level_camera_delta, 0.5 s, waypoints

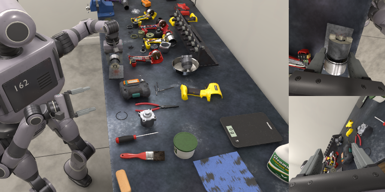R -219 687 740, 88 7 48, 21 83 -51, 73. L -164 799 1161, 0 100 6, -99 0 -11, 55. Camera 876, 0 67 74, 100 0 0

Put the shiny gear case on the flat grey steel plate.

R500499500500500500500 L500542503500501500485
